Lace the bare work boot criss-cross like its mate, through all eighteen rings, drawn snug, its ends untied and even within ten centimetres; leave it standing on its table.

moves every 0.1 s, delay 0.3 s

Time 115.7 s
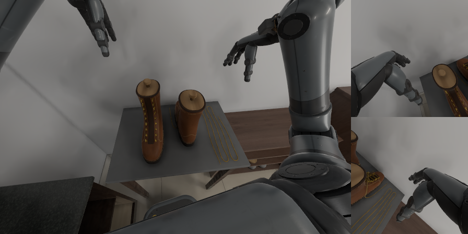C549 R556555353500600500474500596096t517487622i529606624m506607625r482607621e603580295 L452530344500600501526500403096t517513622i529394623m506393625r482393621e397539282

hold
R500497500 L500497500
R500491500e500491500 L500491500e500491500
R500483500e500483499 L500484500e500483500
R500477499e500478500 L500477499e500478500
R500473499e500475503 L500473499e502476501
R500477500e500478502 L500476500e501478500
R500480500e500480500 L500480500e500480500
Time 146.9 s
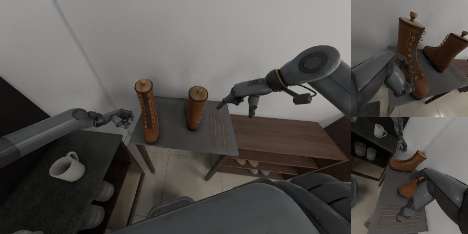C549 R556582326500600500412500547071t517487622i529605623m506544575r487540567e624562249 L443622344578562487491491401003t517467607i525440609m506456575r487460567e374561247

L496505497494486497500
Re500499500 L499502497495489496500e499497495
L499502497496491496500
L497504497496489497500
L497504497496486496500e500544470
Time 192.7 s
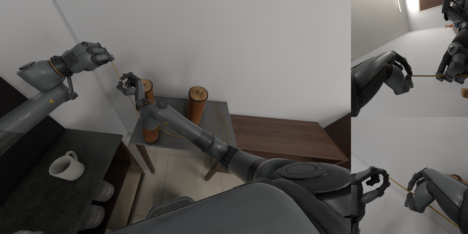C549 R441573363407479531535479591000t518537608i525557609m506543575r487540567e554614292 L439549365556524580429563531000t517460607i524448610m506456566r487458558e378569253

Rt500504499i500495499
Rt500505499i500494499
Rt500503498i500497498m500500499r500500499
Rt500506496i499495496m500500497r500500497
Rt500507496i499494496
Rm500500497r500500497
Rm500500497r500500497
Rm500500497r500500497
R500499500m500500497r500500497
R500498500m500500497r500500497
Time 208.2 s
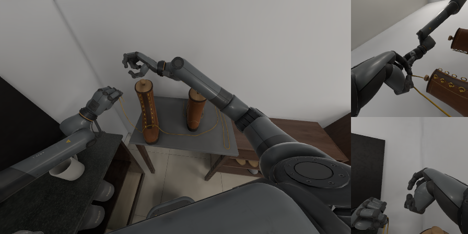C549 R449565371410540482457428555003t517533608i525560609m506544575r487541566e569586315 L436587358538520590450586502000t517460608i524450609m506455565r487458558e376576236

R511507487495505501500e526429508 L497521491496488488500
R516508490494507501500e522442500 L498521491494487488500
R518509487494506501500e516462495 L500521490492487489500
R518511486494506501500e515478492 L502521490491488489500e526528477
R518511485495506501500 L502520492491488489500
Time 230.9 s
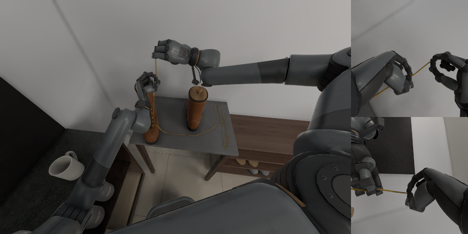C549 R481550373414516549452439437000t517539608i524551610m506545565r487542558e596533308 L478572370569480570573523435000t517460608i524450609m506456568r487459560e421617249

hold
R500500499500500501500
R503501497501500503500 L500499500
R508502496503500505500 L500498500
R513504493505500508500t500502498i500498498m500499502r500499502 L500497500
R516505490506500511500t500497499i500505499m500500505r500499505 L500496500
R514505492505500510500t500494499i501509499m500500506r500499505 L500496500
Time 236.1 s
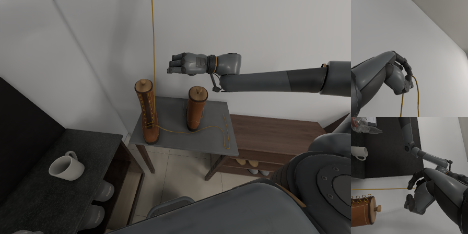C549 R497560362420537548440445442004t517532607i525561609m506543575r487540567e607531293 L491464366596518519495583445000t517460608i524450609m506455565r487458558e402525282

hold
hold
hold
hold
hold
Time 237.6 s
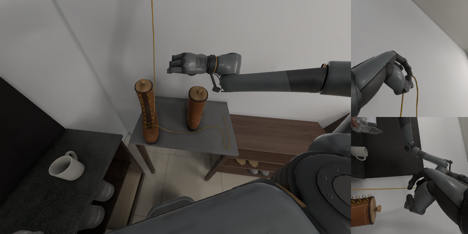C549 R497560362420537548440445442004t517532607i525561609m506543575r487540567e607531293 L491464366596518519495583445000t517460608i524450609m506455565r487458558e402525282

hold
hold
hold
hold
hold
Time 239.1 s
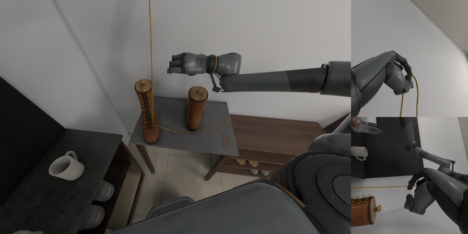C549 R497560362420537548440445442004t517532607i525561609m506543575r487540567e607531293 L491456365597518518495583445000t517460608i524450609m506455565r487458558e406521283

L519544511
L520548512
L517549511
L511549509
L501550506
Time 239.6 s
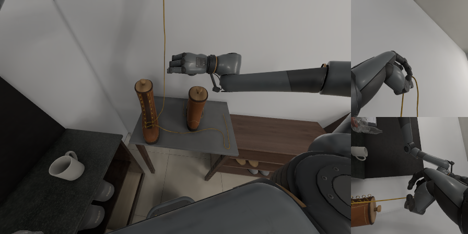C549 R497560362420537548440445442004t517532607i525561609m506543575r487540567e607531293 L498470369597518519495583445000t517460608i524450609m506455565r487458558e406528286

L493551504e493539499
L487552503
L486552502
L486553503
L486551503
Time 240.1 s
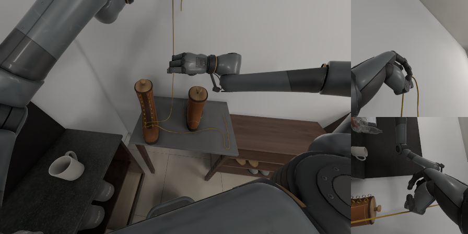C549 R497560362420537548440445442004t517532607i525561609m506543575r487540567e607531293 L501498374597518519496583445000t517460608i524450609m506455565r487458558e405547288

R500500500 L485552503e505544489
R498500500 L485552503e506541487
R496503502 L485551502e508538487
R494505504 L486550503e510535487
R491508505 L486543503e509527489
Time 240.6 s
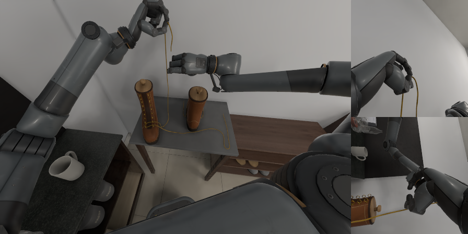C549 R497560362420537547440445442004t517532607i525561609m506543575r487540567e607531293 L493527375597518519495583445000t517460608i524450609m506455565r487458558e404573283

R489509506 L487536501e507521490
R489510506 L488527500e504514492
R489510506 L489521499e502510493
R490508506 L490515499e501507495
R491506505500500499500 L492512499e501505496
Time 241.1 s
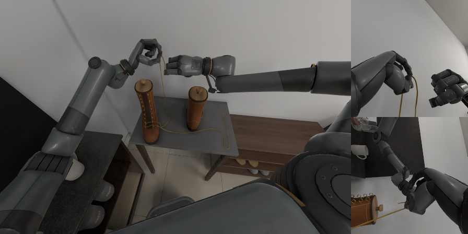C549 R493563364420537547440445442004t517532607i525561609m506543575r487540567e605532298 L485551377597518519495583445000t517460608i524450609m506455565r487458558e409590277

R495504503 L495508500e501503498
R498502501 L497503500e500502499
R500501500
hold
hold
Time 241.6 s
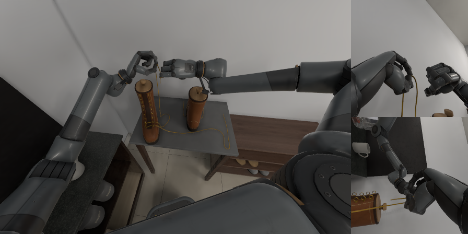C549 R488568367420538547440445442004t517532607i525561609m506543575r487540567e601534303 L481560377597518519495583445000t517460608i524450609m506455565r487458558e410594274

L500500500
hold
hold
hold
hold
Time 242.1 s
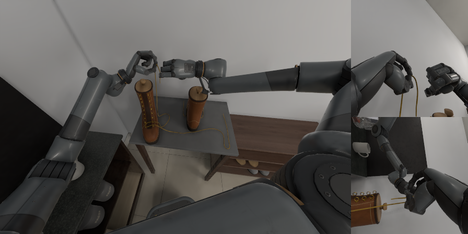C549 R488568367420538547440445442004t517532607i525561609m506543575r487540567e601534303 L480560377597518519495583445000t517460608i524450609m506455565r487458558e409594274

hold
hold
hold
hold
hold
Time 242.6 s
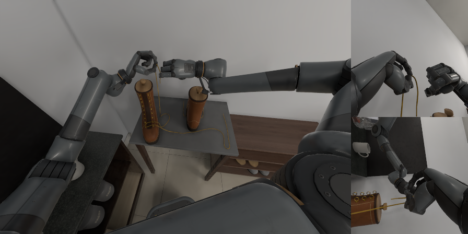C549 R488568367420538547440445442004t517532607i525561609m506543575r487540567e601534303 L480560377597518519495583445000t517460608i524450609m506455565r487458558e409594274

hold
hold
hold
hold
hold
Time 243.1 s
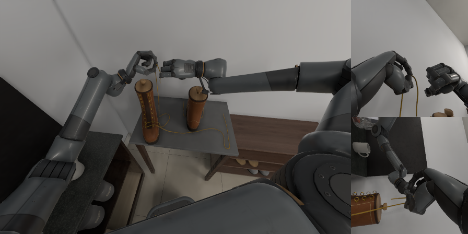C549 R488568367420538547440445442004t517532607i525561609m506543575r487540567e601534303 L480560377597518519495583445000t517460608i524450609m506455565r487458558e409594274

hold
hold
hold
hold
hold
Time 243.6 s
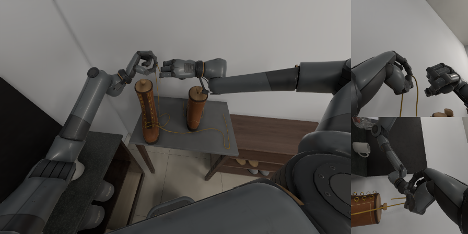C549 R488568367420538547440445442004t517532607i525561609m506543575r487540567e601534303 L480560377597518519495583445000t517460608i524450609m506455565r487458558e409594274

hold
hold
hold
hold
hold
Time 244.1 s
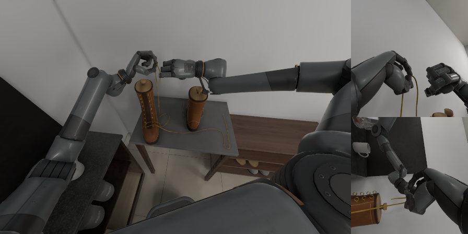C549 R488568367420538547440445442004t517532607i525561609m506543575r487540567e601534303 L480560377597518519495583445000t517460608i524450609m506455565r487458558e409594274

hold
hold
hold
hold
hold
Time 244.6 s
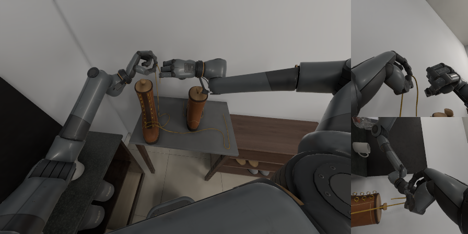C549 R488568367420538547440445442004t517532607i525561609m506543575r487540567e601534303 L480560377597518519495583445000t517460608i524450609m506455565r487458558e409594274

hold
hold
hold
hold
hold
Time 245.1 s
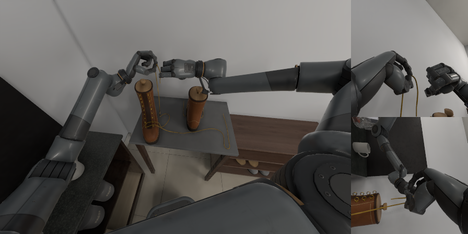C549 R488568367420538547440445442004t517532607i525561609m506543575r487540567e601534303 L480560377597518519495583445000t517460608i524450609m506455565r487458558e409594274

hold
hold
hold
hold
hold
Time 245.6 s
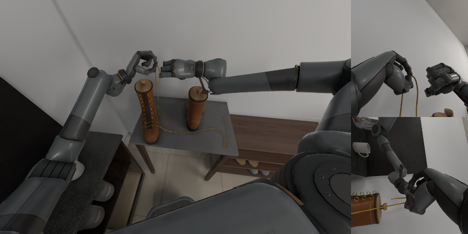C549 R488568367420538547440445442004t517532607i525561609m506543575r487540567e601534303 L480560377597518519495583445000t517460608i524450609m506455565r487458558e409594274

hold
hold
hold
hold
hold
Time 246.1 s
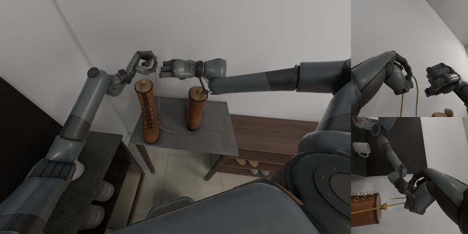C549 R488568367420538547440445442004t517532607i525561609m506543575r487540567e601534303 L480560377597518519495583445000t517460608i524450609m506455565r487458558e409594274

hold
R499500501500502502500
R498501501499505504500
R497503502498508507500
R497504503497511510500
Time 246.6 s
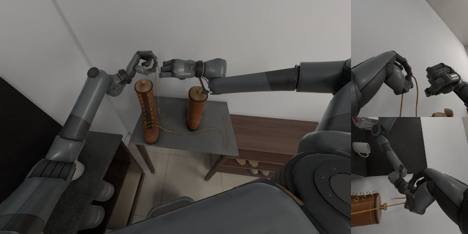C549 R488568367420537548440445442004t517532607i525561609m506543575r487540567e601534303 L480560377597518519495583445000t517460608i524450609m506455565r487458558e409594274

R496504504497511510500
R494504505498510509500
R492505506499507506500
R491505507499504503500e493503508
R493503507
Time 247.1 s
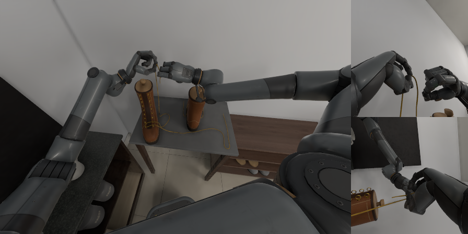C549 R487569370425528560440434455004t517532607i525561609m506543575r487540567e603539302 L480560377597518519495583445000t517460608i524450609m506455565r487458558e409594274

R495501504
R498500502
hold
hold
hold
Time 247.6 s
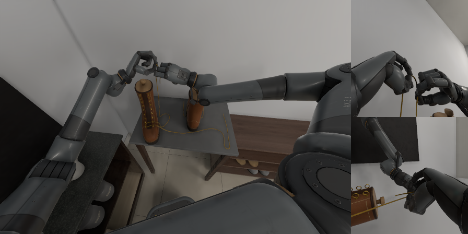C549 R483571373427525563441431459004t517532607i525561609m506543575r487540567e600541306 L480560377597518519495583445000t517460608i524450609m506455565r487458558e410594274

hold
Rt500504500i500497500
Rt500506500i499495500
hold
Rt500504500i499495500
Ri499495500
Rt500503500i499495500
Rt500503500i499494499
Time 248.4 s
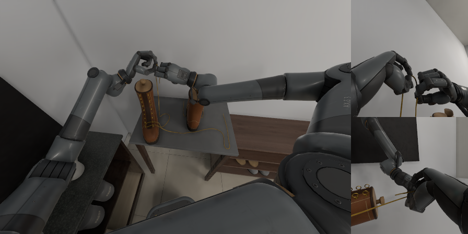C549 R483571373427525563441431459000t517537607i525556609m506543575r487540567e600541306 L480560377597518519495583445000t517460608i524450609m506455565r487458558e409594274

Rt500504500i499494498
Rt500505500
Rt501502499i500497498m500500499
Rt501505497i500495496m500500497r500500498
Ri500494496r500500497
Rm500500497
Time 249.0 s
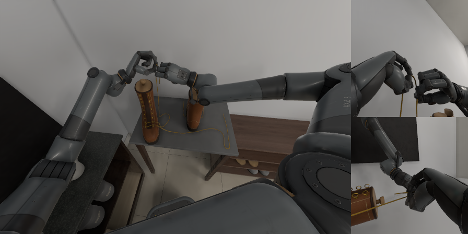C549 R483571373427525563441431459000t517539609i524551610m506543575r487540567e600541306 L480560377597518519495583445000t517460608i524450609m506455565r487458558e410594274

Rm500500497r500500497
Rm500500497r500500497
R499499498m500500497
R498498496m500500497r500500497
R497497495m500500497
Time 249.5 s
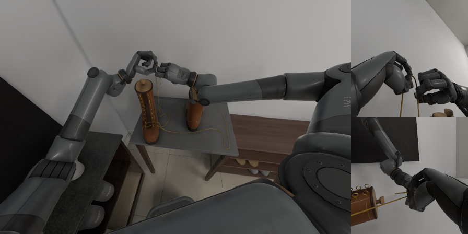C549 R483571373427525563441431459000t517540608i524550609m506544571r487540564e600541306 L480560377597518519495583445000t517460608i524450609m506455565r487458558e410594274

R497497495m500500497r500501498
R498497496m500501498
Rr500501499
Rm500501499r500501499
hold
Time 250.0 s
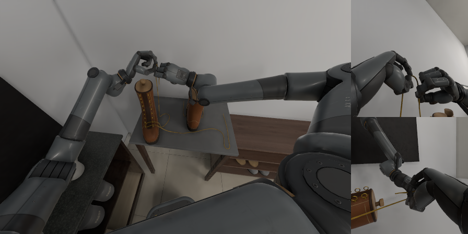C549 R482570371427525563441431459000t517540608i524550609m506544567r487540559e600541306 L480560377597518519495583445000t517460608i524450609m506455565r487458558e410594274

hold
Lt501497498i500503497m500500501r500500501
Lt501501499i500498499m500501504r500501504
Lt501506500i501492500m500501508r500502507
Lt501507500i501490500m500501508r500502507
Lt501507500i501491500m500500506r500501505
Lt500504500i500496500r500500503
Lt500501500
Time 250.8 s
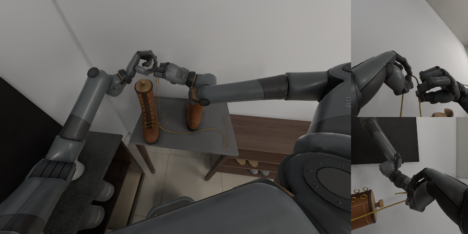C549 R482570371427525563441431459000t517540608i524550609m506545565r487542558e600541305 L480560377597518519495583445000t517462607i524447609m506456569r487459561e410594274

hold
hold
hold
L499500499
L497500499500500502500
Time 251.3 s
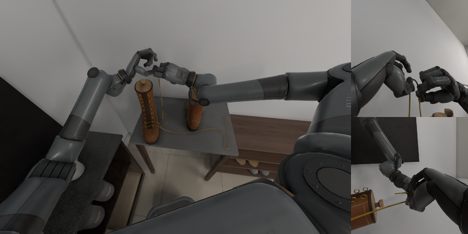C549 R482570371427525563441431459000t517540608i524550609m506545565r487542558e600541305 L480560377597518519495583445003t518468607i525439609m506456575r487460567e410594274

R500501499 L492500498499500506500
R500502497500500501500 L486500497498500511500
R502506489500501502500 L481502496497499513500
R505513479500502503500 L481505494496498514500e471477491
R508520468499503505500 L483509493496495512500e472480487
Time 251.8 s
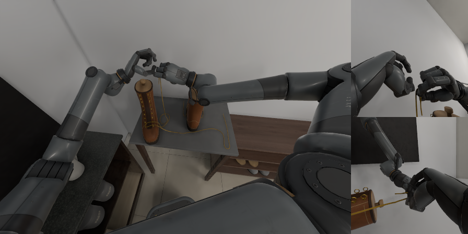C549 R482570371427525563441431459000t517540608i524550609m506545565r487542558e600541305 L479560376596522518492583444003t518468607i525439609m506456575r487460567e407593273

R510525460499504508500 L486512493497493509500e475485483
R510528458498506511500 L489516492497491506500
R508529460497508513500 L490517492497490505500
R505528467496509513500 L490518492497491504500
R503528476494510514500e492531508 L490518493498491504500
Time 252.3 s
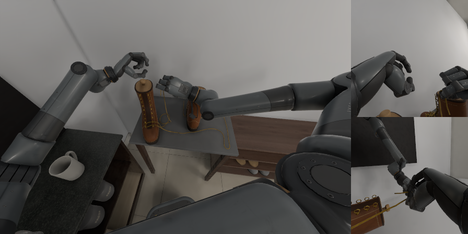C549 R485578358428520567445426462000t517540608i524550609m506545565r487542558e604544301 L469564374587544523478576438003t518468607i525439609m506456575r487460567e393583268

R501529484493511514500e487534511 L490518493499491504500
R499529491492511513500 L491518492499491504500
R498527495492511512500 L491518492499492503500
R497524496491512512500 L490517492499492503500
R497522496490512511500 L490518492499492503500
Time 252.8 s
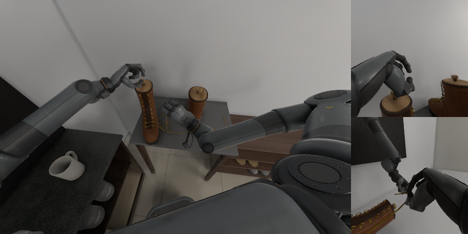C549 R488594342438509578459411479000t517540608i524550609m506545565r487542558e603559303 L463575370578551536484571432003t518468607i525440609m506456575r487460567e382574258

R498521496490512510500 L488518493500492503500
R498520497489512509500 L489519492500493503500
R497518497488512509500 L489518493500493503500
R498517497488512509500e482526496 L489519493500494502500
R498516498488512508500 L491518492501494502500
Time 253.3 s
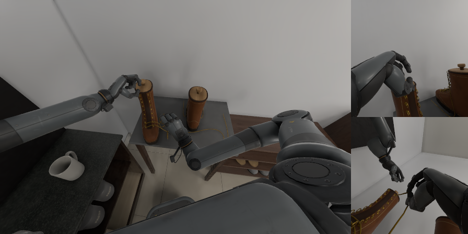C549 R488607340455512588478403502000t517540608i524550609m506545565r487542558e593580304 L457585366569556547491570429003t518468607i525440609m506456575r487460567e376552255

R498514499488512507500 L490519492501494502500
R497512499487512507500 L491517493501495502500
R496511501486512507500 L491518493501496501500
R495508503486511506500e486522487 L490518493502496501500
R493505506486511505500e487523484 L489519493502497501500
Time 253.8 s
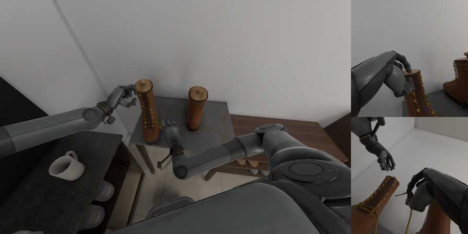C549 R487617339472526592497404526000t517540608i524550609m506545565r487542558e585594301 L451594362560557555497571429003t518468607i525440609m506456575r487460567e375550252

R492502509486511505500e485524481 L490518493502497501500
R492500510486511505500e482521483 L490518493503497500500
R492499511485511505500e479518487 L490519492503498500500
R491499511485510505500e476519484 L489519493502498500500
R492499511485510504500e474518483 L489519493502498499500
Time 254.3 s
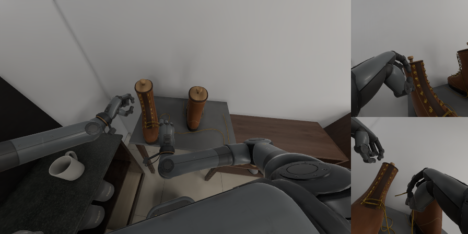C549 R484622341488548587516414549000t517540608i524550609m506545565r487542558e576606294 L446604359555557561501573432003t518468607i525440609m506456575r487460567e374555249

R493499511484510504500e471518480 L490519493503499499500
R492499511484510504500e467518476 L490519493503500499500
R493499511485509504500e465513480 L489518493503500499500
R493500511485509503500 L489518493503500499500
R493500511484509503500 L492518495502500498500
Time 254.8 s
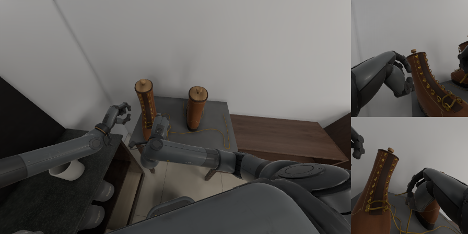C549 R480623347498570571535434566000t517540608i524550609m506545565r487542558e562616285 L440615355553553566504576436003t518468607i525440609m506456575r487460567e374562245

R492500511485508503500 L497517498502501498500
R489500509487507503500 L504514501
R486500507490505502500 L511511504
R484500505494503501500 L516509506
R484501504 L517507507
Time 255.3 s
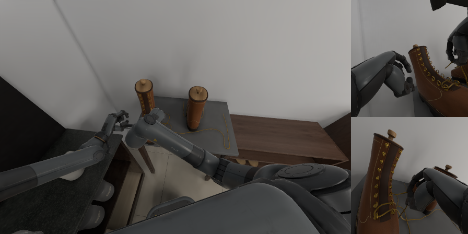C549 R476623352503588547551458575000t517540608i524550609m506545565r487542558e544619281 L435624352555549568505579439003t518468607i525440609m506456575r487460567e375568244

R487501503 L515505507
R493500501e498495507 L510504505
R497499500e502496508 L506502502
hold
L501500500
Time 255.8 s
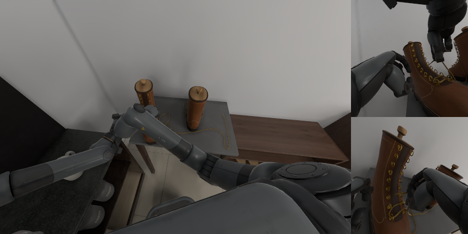C549 R468624354504592538555466576000t517540608i524550609m506545565r487542558e533616283 L443629355555548568505579439003t518468607i525440609m506456575r487460567e378575249

hold
hold
R501500501501497500500
R501500502503494500500
R502500502506490499500
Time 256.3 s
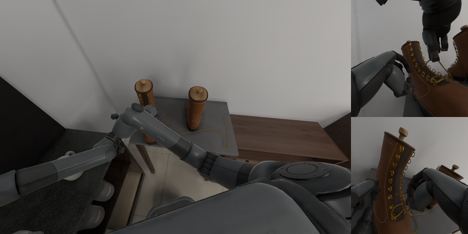C549 R467624354504592538555466576000t517540608i524550609m506545565r487542558e533615286 L444630356555548568505579439003t518468607i525440609m506456575r487460567e379576250

R503500502508487499500
R503500503509485499500
R504500504509484498500
R504499504509484498500
R504500504509484499500
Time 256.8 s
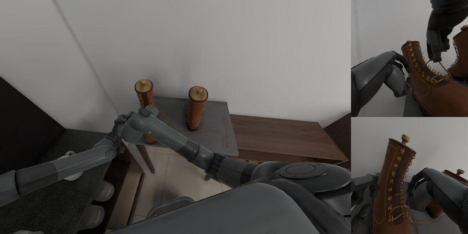C549 R468624356498588547542458581000t517540608i524550609m506545565r487542558e541617285 L444630356555548568505579439003t518468607i525440609m506456575r487460567e379576250

R503500504509484499500
R503501504509484499500
R502502505507488499500
R500504504505492499500
R499506504503495500500
